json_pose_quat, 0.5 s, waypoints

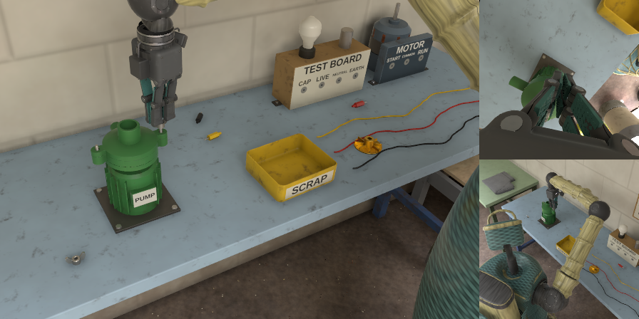R 722 160 984, 0 0 -100, -99 11 0, 3. Camera 108 717 1519, 47 -63 -62, -78 -63 5
{"arm": {"position": [0.722, 0.160, 0.984], "rotation": [0.002, -0.665, 0.747, 0.000], "gripper": 0.003}}

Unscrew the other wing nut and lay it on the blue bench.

{"arm": {"position": [0.691, 0.152, 1.004], "rotation": [0.003, -0.651, 0.759, 0.000], "gripper": 0.000}}
